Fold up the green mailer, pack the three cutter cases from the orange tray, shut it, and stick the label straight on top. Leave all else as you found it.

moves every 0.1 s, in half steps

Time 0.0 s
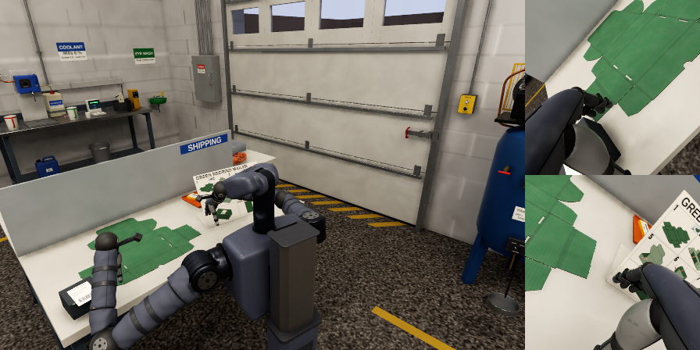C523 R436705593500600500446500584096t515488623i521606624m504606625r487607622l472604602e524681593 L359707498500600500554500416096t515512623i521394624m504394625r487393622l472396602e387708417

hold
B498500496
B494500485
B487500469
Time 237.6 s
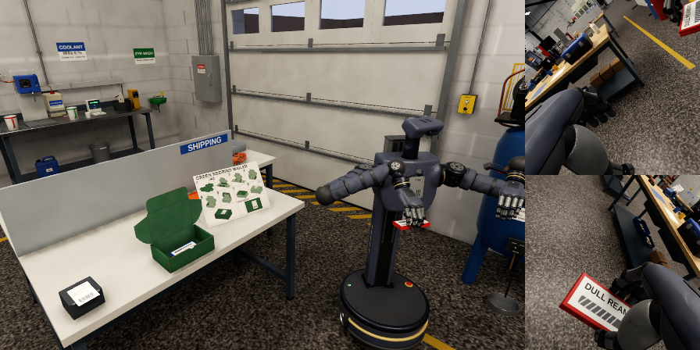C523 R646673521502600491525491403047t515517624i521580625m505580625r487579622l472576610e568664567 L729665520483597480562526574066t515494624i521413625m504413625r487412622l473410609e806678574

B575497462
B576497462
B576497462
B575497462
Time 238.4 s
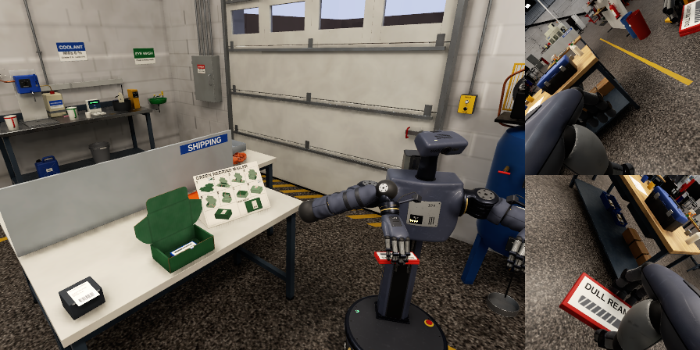C523 R610673469500600491501491400047t515517624i521580625m505580625r487579622l472576610e546664531 L691665447479597485578526557066t515494624i521413625m504413625r487412622l473410609e779678481

B571497465
B570497466
B568498467
B567498468
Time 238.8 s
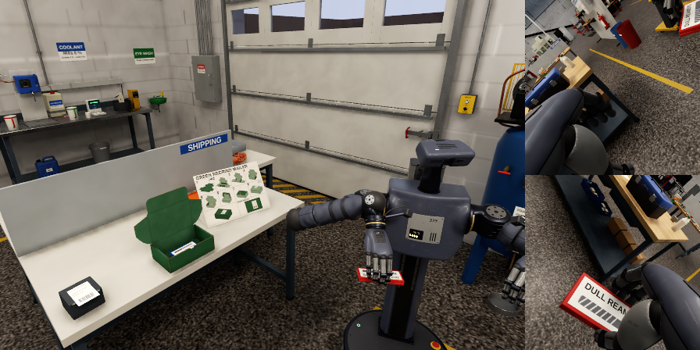C523 R589673447499600491490491401047t515517624i521580625m505580625r487579622l472576610e532664516 L667666416477597487584526548066t515494624i521413625m504413625r487412622l473410609e758678441

B565498467
B563498468
B561498470
B560498471
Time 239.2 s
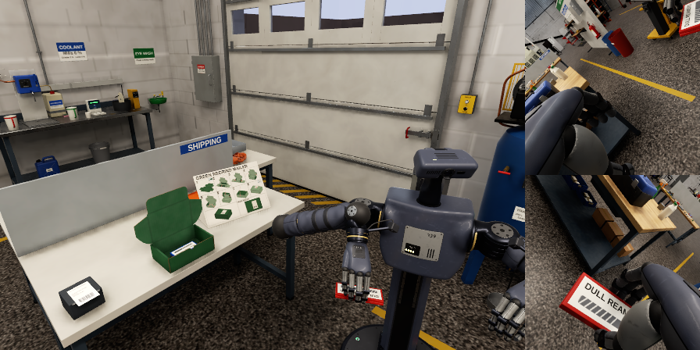C523 R568673430498600491480491402047t515517624i521580625m505580625r487579622l472576610e519664504 L643665391476597489588526539066t515494624i521413625m504413625r487412622l473410609e736678406

B558498472
B555498474
B552499475
B550499477
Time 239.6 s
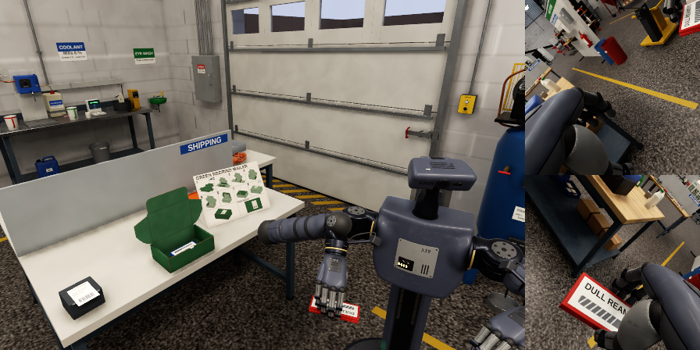C523 R549673416497600491471491405047t515517624i521580625m505580625r487579622l472576610e506664495 L619666371475597492592526531066t515494624i521413625m504413625r487412622l473410609e713678378

B548499477
B545499478
B542499480
B539499482
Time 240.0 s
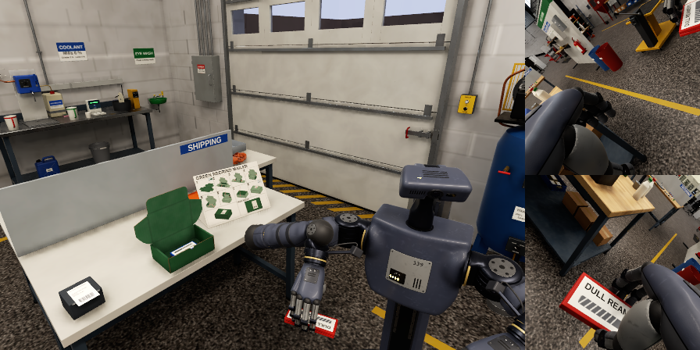C523 R532673406497600492464491407047t515517624i521580625m505580625r487579622l472576610e495664488 L599666357475597493594526524066t515494624i521413625m504413625r487412622l473410609e693678356

R502498500 L504498502 B536499483
R502498500 B533500485
B530500487
B526500488
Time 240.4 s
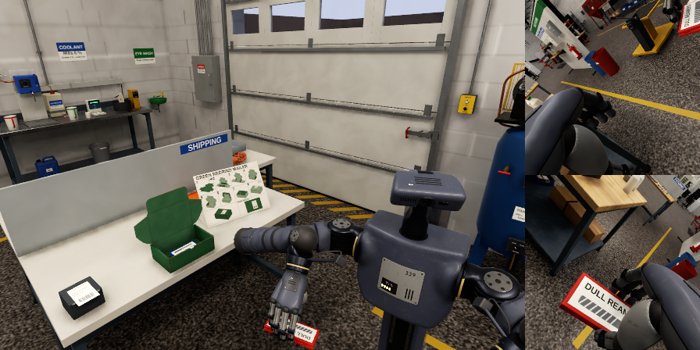C523 R521673400496600492460491409047t515517624i521580625m505580625r487579622l472576610e487664483 L586665348475597494594526520066t515494624i521413625m504413625r487412622l473410609e678678342

B523500488
B520500490
Rt504543484r501492499 B517500491
B514500492
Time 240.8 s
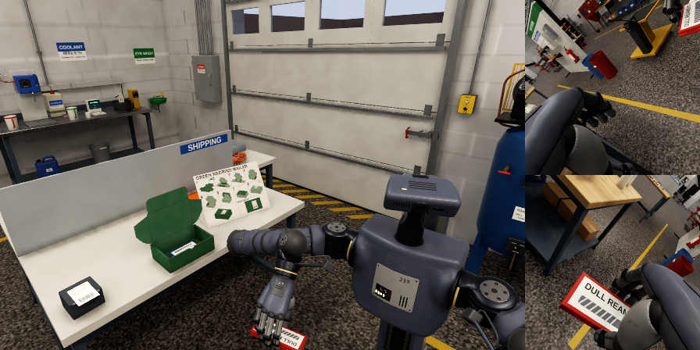C523 R511673396496600492457491410047t516517624i521580625m505580625r487579622l472576610e481664480 L575665341474597495595526516066t515494624i521413625m504413625r487412622l473410609e668678333

B510500493
B507500495
hold
hold
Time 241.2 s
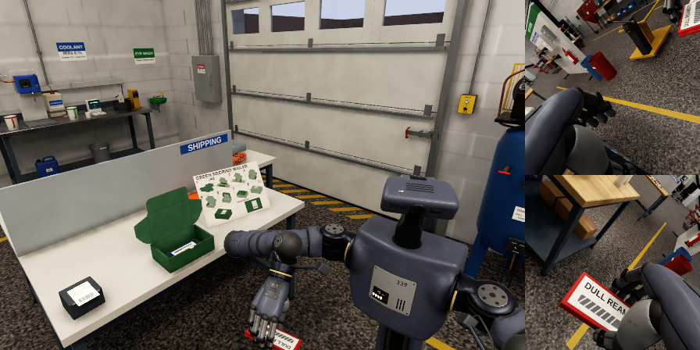C523 R508673394496600492456491411047t517517624i521580625m505580625r488579622l472576610e479664479 L571665339474597496595526515066t515494624i521413625m504413625r487412622l473410609e665678330

hold
hold
hold
hold
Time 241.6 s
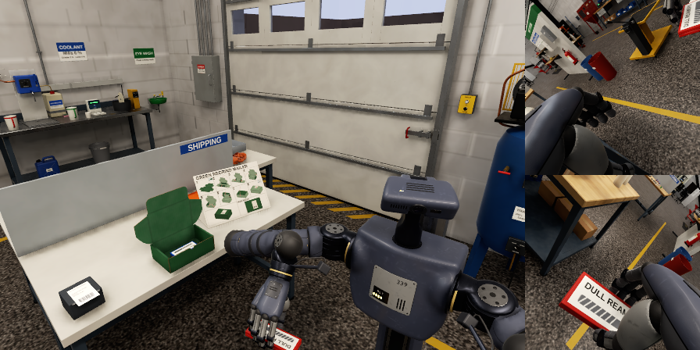C523 R509673395496600492456491411047t517517624i521580625m505580625r488579622l472576610e479664479 L571665339474597496595526515066t515494624i521413625m504413625r487412622l473410609e665678330

hold
hold
Rt501544484
B502500496
B505500490
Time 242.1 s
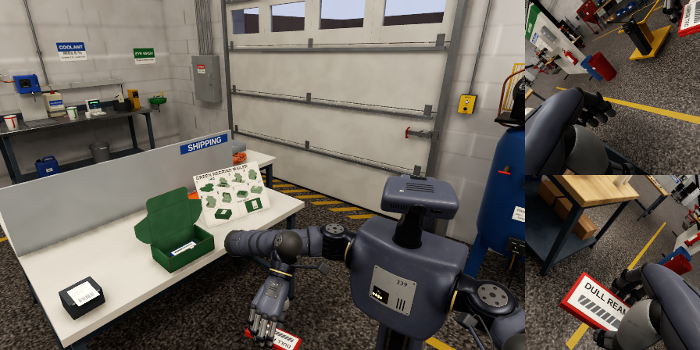C523 R508673395496600492455491411047t516517624i521580625m505580625r488579622l472576610e479664480 L571665339474597496595526515066t515494624i521413625m504413625r487412622l473410609e664678329

B508500483
B510500477
R498500502 B513500470
L498500502 B516499464
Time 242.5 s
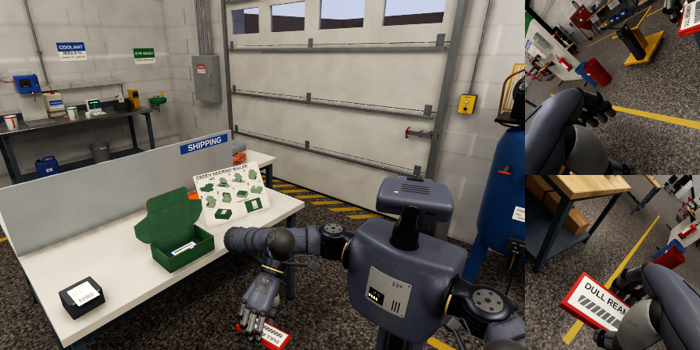C523 R501673400495600492449491414047t516517624i521580625m505580625r488579622l472576610e478664486 L559665339474597498596526508066t515494624i521413625m504413625r487412622l473410609e652678323

B519499458
B521499453
B524499448
B526499442
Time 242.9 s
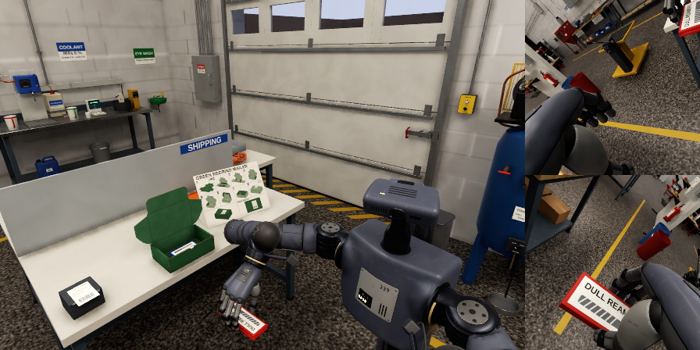C523 R487673411494600493437491423047t516517624i521580625m505580625r488579622l472576610e477664500 L535665342474597501596526494066t515494624i521413625m504413625r487412622l473410609e624678313

B528498437
R498498502 L498500502 B530498433
B532498430
B533498427
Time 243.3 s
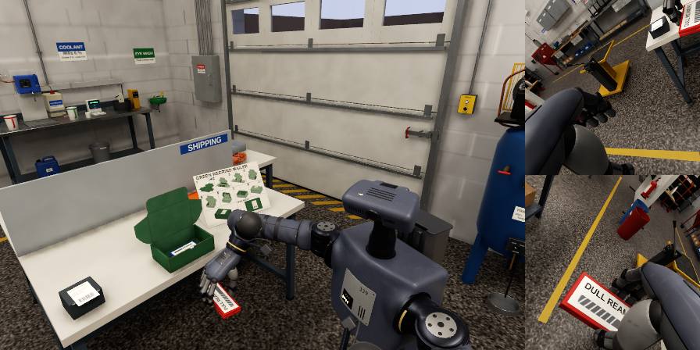C523 R469673429493600494423491437047t516517624i521580625m505580625r488579622l472576610e478664518 L503665352475597507593526474066t515494624i521413625m504413625r487412622l473410609e585678305

B534497423
L500498502 B535497420
R500500504 B536497419
B536497419
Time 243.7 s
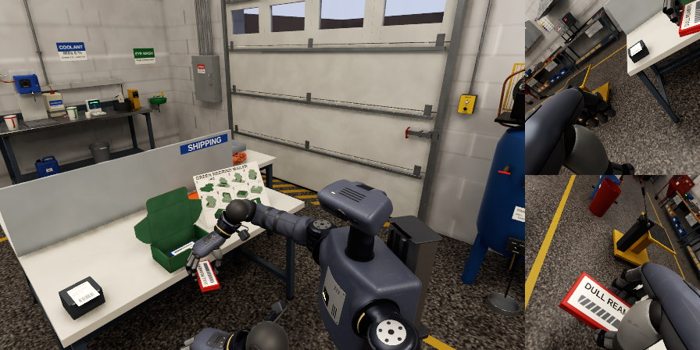C523 R455673455492600496410491458047t516517624i521580625m505580625r488579622l472576610e485664540 L469665373477597513584526452066t515494624i521413625m504413625r487412622l473410609e536678307

B537497418
B537497418
B537497418
B536497418
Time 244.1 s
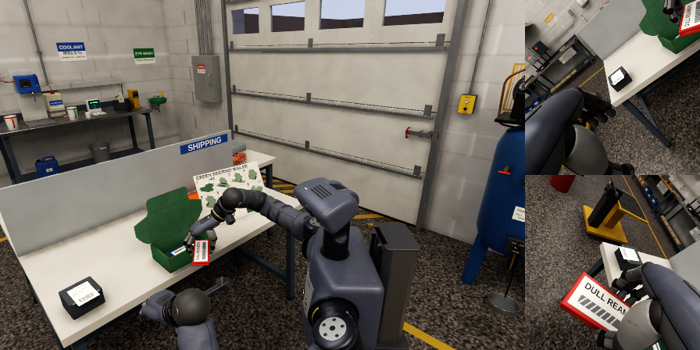C523 R446673485491600498402491482047t516517624i521580625m505580625r488579622l472576610e497664559 L439665402481597518569526433066t515494624i521413625m504413625r487412622l473410609e488678322

B535497420
B534497422
B533497426
B532497429
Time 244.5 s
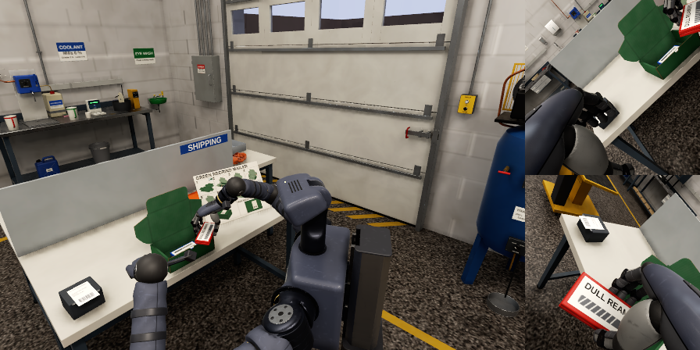C523 R446673515491600501401491506047t516517624i521580625m505580625r488579622l472576610e514664575 L419665436486597522551526418066t515494624i521413625m504413625r487412622l473410609e446678346

B530497433
B529497437
B527497442
R502498498t500544484 B524498447
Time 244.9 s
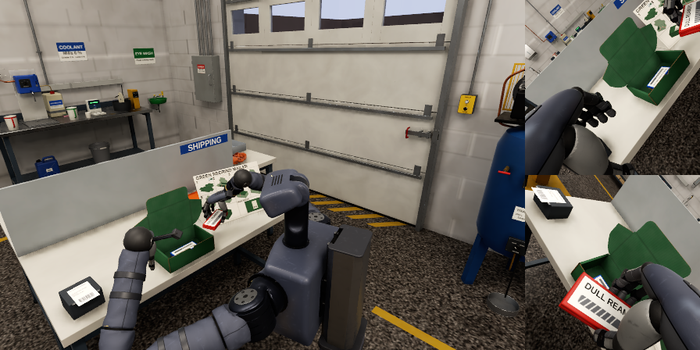C523 R452673540491600502404491527047t516517624i521580625m505580625r488579622l472576610e530664584 L409665468491597524533526409066t515494624i521413625m504413625r487412622l473410609e417678374

B521498454
L502498496 B519498458
B517498463
R500498498 B514498470
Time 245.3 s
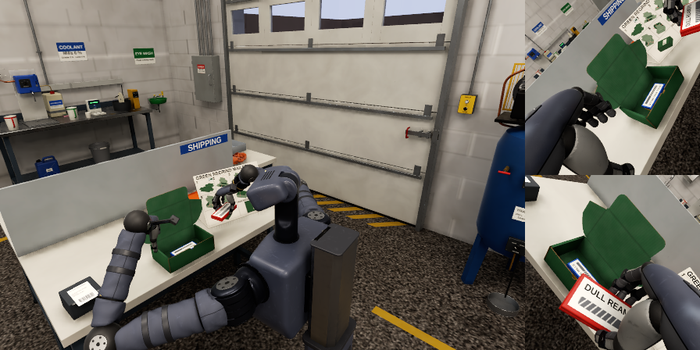C523 R458673555492600504409491540048t514517624i521579625m505580625r488579622l472576610e542664589 L406665490494597525520526406066t515494624i521413625m504413625r487412622l473410609e401678397

L500500498 B511499477
B508499483
R498496496t503544484i499475495 L500498494 B506499488
B503499493
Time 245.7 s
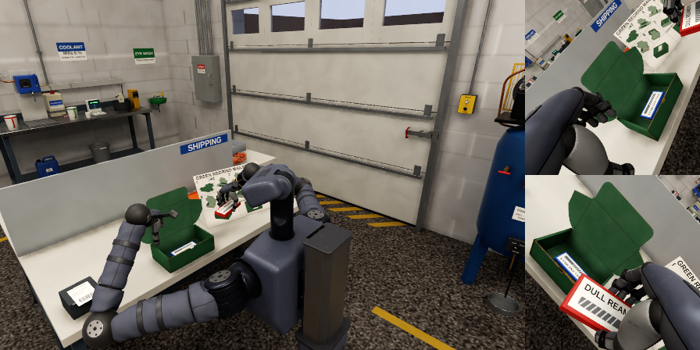C523 R461673562492600504411491545048t514517624i521579625m505580625r488579622l472576610e546664590 L405665499496597526515526405066t515494624i521413625m504413625r487412622l473410609e395678406

hold
hold
R502498498
hold
